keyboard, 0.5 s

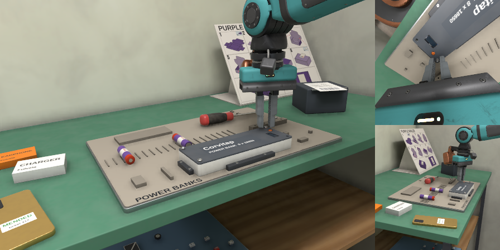R 165 205 613, 1 100 0, -100 1 2, 13. Camera 1106, -2 32 95, 100 5 0

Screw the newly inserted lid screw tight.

> f2 q56
